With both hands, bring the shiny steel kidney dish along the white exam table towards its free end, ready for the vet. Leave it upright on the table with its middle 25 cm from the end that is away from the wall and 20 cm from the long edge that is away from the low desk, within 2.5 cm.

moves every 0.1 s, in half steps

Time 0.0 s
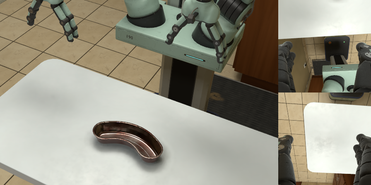C541 R428698560500600500589500455153t500408677i515590678m485590678e458611642 L551688522500600500411500545152t500592677i515409678m485409678e616605582

hold
R508502494500502500500t500504500i500497500m500497500 L496504494500496500500t500496500i500504500m500504500
R517506481498508498500t500507500i500493500m500493500 L489510485500492500500t500493500i500508500m500508500
R532512460496514498500t500510500i500490500m500490500 L480522469502484500500t500490500i500510500m500510500
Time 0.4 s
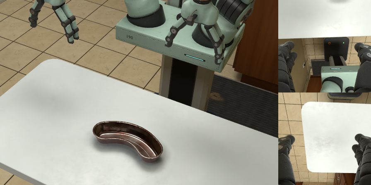C541 R430699557501600499587499451149t500414677i515585679m485585679e459611641 L550689520500600500409500541148t500586677i515416678m485416678e614605580

R547518441496520496500t500510500i500490500m500490500 L469532454502476500500t500490500i500510500m500510500
R560524429496526496500t500509499i500490499m500490499 L461542442502470500500t500494502i500504501m500504501
R568528422494528494500t500507499i500490499m500490499 L456546436502466502500t500503500i500500499m500500499
R570530420492530494500t500506500i500490500m500490500 L456548434502464502500t500502499i500501499m500501499
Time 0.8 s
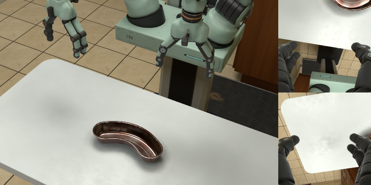C541 R441704544503600496578495438126t500424676i515573678m485573678e461614631 L542697509500600502403499522136t500580678i515422679m485422679e604610569

R570530418492530494500t500506500i500490500m500490500 L454548434502466500500t500499498
R570532418492530496500t500507500i500489500m500489500 L454550436502466500500t500497500i500502501m500502501
R570534420492530496500t500508500i500488500m500488500 L454552436502464502500t500488502i500510502m500510502
R570534420492530494500t500508500i500488500m500488500 L458554436500464502500t500498500i500501500m500501500
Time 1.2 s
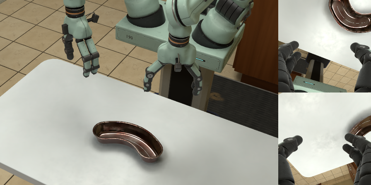C541 R457711526504599490562490422105t500432677i515560678m485560678e466618618 L533708495499600505400499496130t500578677i515425679m485425679e591618556

R568536420490530495500t500508500i500490500m500490500 L459554438500464502500i500498499m500498499
R566540420490532495500t500508500i500495500m500495500 L457556440500464502500i500495499m500495499
R566542422492532494500t500509500i500497500m500497500 L461560442500466502500
R566548424492530494500t500509500i500498500m500498500 L463564446502466502500
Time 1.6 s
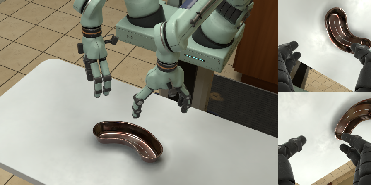C541 R473720507505598484539483409085t500444677i515551678m485551678e473624605 L523722481497600506406499467131t500578677i515424678m485424678e579630546

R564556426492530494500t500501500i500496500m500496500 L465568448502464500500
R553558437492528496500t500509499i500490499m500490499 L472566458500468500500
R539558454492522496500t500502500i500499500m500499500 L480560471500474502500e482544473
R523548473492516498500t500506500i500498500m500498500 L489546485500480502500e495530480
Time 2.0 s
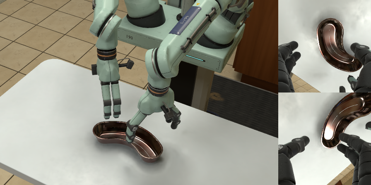C541 R484733495505598478521478405074t500450676i515546678m485546678e480632594 L517736473496600508415501447131t500578677i515424678m485424678e571643538

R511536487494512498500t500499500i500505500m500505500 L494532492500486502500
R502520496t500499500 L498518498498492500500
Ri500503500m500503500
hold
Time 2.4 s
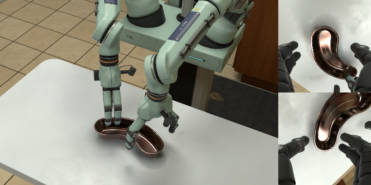C541 R484737494504597476517476404077t500449676i515549678m485549678e481634592 L517739472495600507418500443131t500578677i515424678m485424678e571645536

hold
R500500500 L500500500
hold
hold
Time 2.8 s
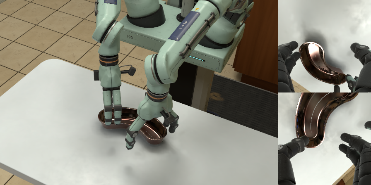C541 R484737494504597476517476404078t500449676i515549678m485549678e481634592 L517739472495600507418500443131t500578677i515424678m485424678e571645537

hold
R501500510t500502500i500498500m500498500 L501500510t500496500i500502500m500502500
R501500522t500506500i500494500m500494500 L501500522500498500500t500493500i500505500m500505500
R502498536t500509500i500491500m500491500 L502498538t500490500i500509500m500509500
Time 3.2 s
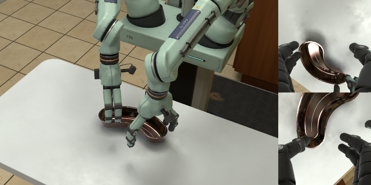C541 R485737496504597476517476404074t500451676i515547678m485547678e481632594 L517739474495600507418500442126t500574677i515425678m485425678e571643538

R500498542500498500500t500511500i500489500m500489500 L503498546502498502500t500490500i500511500m500511500
R499500546t500511500i500489500m500489500 L501498550502498502500i500510500m500510500
R501502546500498500500t500511500i500488500m500488500 L501502550500498500500t500495500i500505500m500505500
R500512544500498500500t500511500i500489500m500489500 L503510546500498500500t500505500
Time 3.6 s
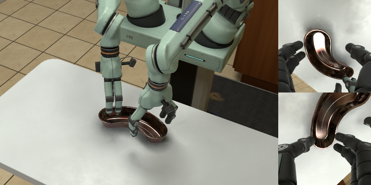C541 R485737507505597476519475405044t500466677i515533678m485533678e479626600 L517739486494600507419499441105t500564677i515437678m485437678e574636542

R500524538t500506498i500496499m500496499 L504518540t500495501i500509500m500509500
R499538526502498500500t500501500i500500501m500500501 L502532528502498500500t500502500i500502500m500502500
R499548516t500501500i500498500m500498500 L499540518t500497500
R501548510t500504500i500497500m500497500 L501538510t500499499i500497500m500497500
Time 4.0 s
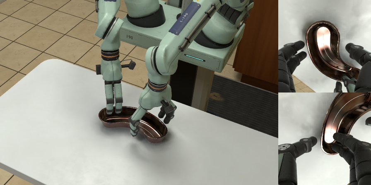C541 R484746512505597476519476405037t500470676i515529678m485529678e478626601 L518746492494600507420500440102t500565677i515440678m485440678e575634543

R500538504t500514496i500489497m500489497 L502532502
R502522500t500501500i500498500m500498500 L502522500t500499500
R500510500t500503500i500496500m500496500 L500514500
R500504500t500494503i500503502m500503502
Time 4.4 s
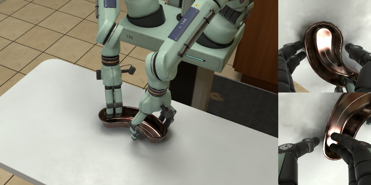C541 R485750512505597476520476405026t500476675i515524677m485524677e478628599 L518751492494600508420500440101t500563677i515439678m485439678e574636542

hold
Rt500496501
hold
Rt500502500i500498500m500498500 Lt500498500i500502500m500502500
R498500498500496500500t500505500i500494500m500494500 L500500504498496500500t500494500i500505500m500505500
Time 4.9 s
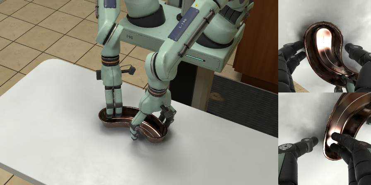C541 R485750512505597476520476405029t500473677i515525678m485525678e478628599 L518751492494600507420500440100t500562677i515440678m485440678e574636542

R494500496500492500500t500505500 L500500506498492500500t500491500i500509500m500509500
R494502498500492500500t500505500i500494500m500494500 L500498506500492498500t500489500i500511500m500511500
R496502498t500505500i500494500m500494500 Li500511500m500511500
R500502498500498500500t500505500i500494500m500494500 L500500500500498500500t500495500i500511500m500511500
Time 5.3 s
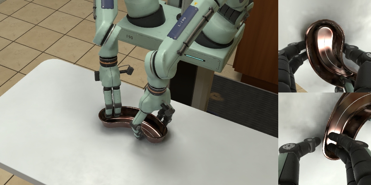C541 R484750511506597477524476406015t500480677i515517679m485517679e476629598 L518750492495600507423500436077t500551677i515452678m485452678e573635543

R500500500500498500500t500505500i500494500m500494500 Lt500495500i500512500m500512500
Rt500505500i500494500m500494500 Lt500492500i500512500m500512500
R500500500t500505500i500494500m500494500 Lt500500499i500512500m500499500
Rt500505500i500494500m500494500 Lt500496499i500502499m500502499
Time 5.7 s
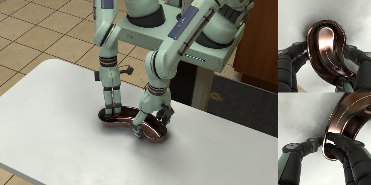C541 R484751511506597477525476406004t500485677i515511679m485511679e476629598 L518751492494600507423500436069t500550677i515460679m485457678e574635543

Rt500501500i500498499m500498499 Lt500487498i500506498m500508498
Rt500507497i500494497m500494497 Lt500478497i500511497m500514497
Rt500514493i500489494m500489494 Lt500479497i500514497m500515497
Rt500519491i500484493m500485493 Lt500480497i500517497m500518497
Rt500518491i500485493
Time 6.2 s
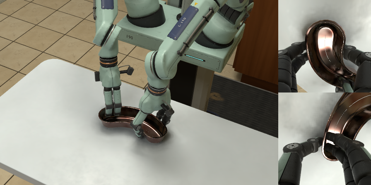C541 R484751511506597477525476406001t500487676i515510678m485510678e476629598 L518751492495600507423500436065t500546676i515459678m485458678e573635543

hold
hold
R500488502 L500486500
R500474502 L500474500e510490505
R500460502 L500460502e515486509
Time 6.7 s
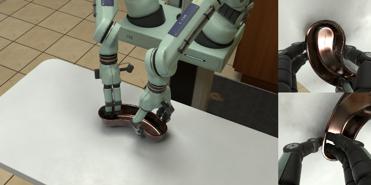C541 R484748511506597476525476406000t500487676i515510678m485510678e476628600 L518748492495600507423500436065t500546676i515459678m485458678e574634544

R500456500500500500500 L502454500
R500460498 L500458500
R498470500 L500468500
R498484500
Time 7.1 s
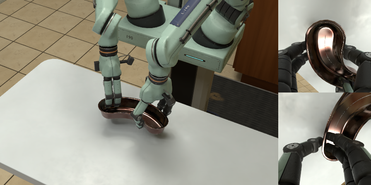C541 R484739511506597476525475406000t500487676i515510678m485510678e476625603 L518739492494600506423500436065t500546676i515459678m485458678e576631546

R500494500 L500494500
hold
hold
R490500507 L492498504
R481500511 L481500511
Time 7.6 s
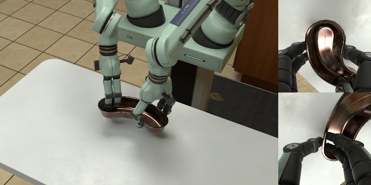C541 R483739512506597476525476406000t500487676i515510678m485510678e476625604 L517739493494600507423500436065t500546676i515459678m485458678e576631546

R465500520 L465500518
R453500527 L453498525
R438498536 L440498533
R424500542 L426498542
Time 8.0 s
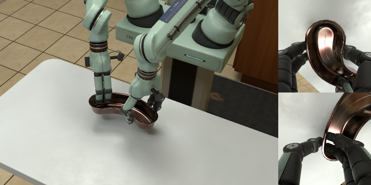C541 R475739516506597476525475406000t500487676i515510678m485510678e470623608 L509739497495600507423500436065t500546676i515459678m485458678e570632548

R416500545 L418498545
R416500547 L416498547e453512513
R416500547 L416500547
R416500547 L418500547
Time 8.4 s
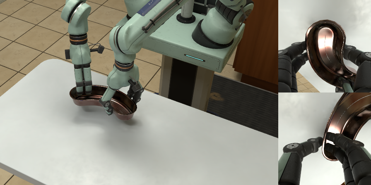C541 R458739526506597476525475406000t500487676i515510678m485510678e460622616 L492739507495600507423500436065t500546676i515459678m485458678e559634551

R414502547 L416500547
R416502547 L416502545e434518536
R422508544 L422508542e428520542
R428514540 L428514538e438522538
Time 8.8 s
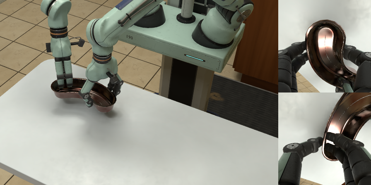C541 R438740536506597476525475406000t500487676i515510678m485510678e452622624 L472740518495600507423500436065t500546676i515459678m485458678e545639558

R442522531 L442522531e450524529
R455528525 L457528522e457524526
R473530516 L473530516e465520522
R484530509 L484528509e475514517
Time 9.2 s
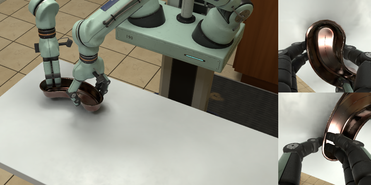C541 R428746542506597476525475406000t500487676i515510678m485510678e447625626 L462746523495600507423501436065t500546676i515459678m485458678e535644564

R492524504 L494522502
R498518502 L498520500
R500512500 L500512500
R500506500 L502506500
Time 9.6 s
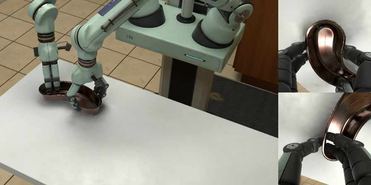C541 R427750543506597476525476406000t500487676i515510678m485510678e445627624 L461750524495600507423500436065t500546676i515459678m485458678e532646565

R500502500
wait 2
Rt500514494i500489496m500489496 L500500500t500485498i500513498m500513498
R500502500t500505498i500496499m500496499 L500502500t500495500i500504500m500505500
Rt500499500i500501500m500501500 Lt500501500i500499500m500499500
hold
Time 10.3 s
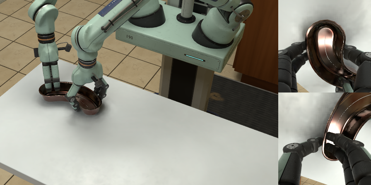C541 R427751542506597476525475406002t500486676i515511678m485511678e445627624 L461751524495600507423500436067t500548676i515458678m485457678e532646565

Rt500499500 Li500499500m500499500
R500500502i500501500m500501500 L500498500t500500499
R500494502t500497500i500503500m500503500 L500492500t500502500i500497500m500497500
R500484502t500493500i500508500m500509500 L502484500t500507500i500491500m500492500
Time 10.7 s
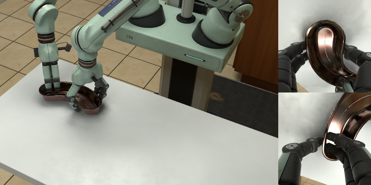C541 R427750543506597476525476406006t500484676i515513678m485513678e445627624 L461750524495600507423500436070t500549676i515456678m485455678e532646565

R498472504t500490500i500511500m500512500 L502472500t500511501i500488500m500487500
R498462506t500488500i500512500m500512500 L502462500t500513500i500488499m500487499
R497452510t500488500i500512500m500511500 L504452502t500511500i500489499m500489499
R495442514t500488500i500511500m500511500 L508444504t500510500i500489500m500490500
